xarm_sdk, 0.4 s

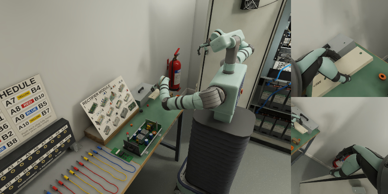R 297 -409 370, 0 0 -100, 98 -18 0, 39, tips 13 14 105, 20 64 106, 5 65 105. L 563 -91 82, 0 -26 -97, -100 0 0, 54, tips 13 -5 105, 20 -72 105, 5 -72 105. Base. Camera -122 1123 995, 46 -68 -57, -85 -53 -4
right.set_servo_cartesian([296.6, -408.6, 370.4, 180.0, -0.1, 79.7])
right.set_gripper_position(406)
right.move_thumb(12.9, 13.5, 104.9)
right.move_index(20.0, 64.5, 105.8)
right.move_middle(5.4, 64.8, 105.5)
left.set_servo_cartesian([563.0, -91.4, 82.3, -179.9, -15.1, -89.9])
left.set_gripper_position(568)
left.move_thumb(13.2, -5.5, 104.6)
left.move_index(19.7, -71.8, 105.5)
left.move_middle(5.0, -72.0, 105.0)
base.move(0.0, 0.0, 0.0)

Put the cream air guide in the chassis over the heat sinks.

right.set_servo_cartesian([296.4, -408.2, 370.6, 180.0, 0.0, 79.7])
right.move_thumb(12.8, 13.3, 104.8)
right.move_middle(5.4, 64.2, 105.4)
left.set_servo_cartesian([530.8, 11.1, 123.5, -179.9, -15.1, -89.9])
left.set_gripper_position(410)
left.move_thumb(14.5, -23.8, 103.4)
left.move_index(19.0, -61.3, 105.1)
left.move_middle(4.8, -63.8, 103.7)
base.move(0.0, 0.1, 0.0)
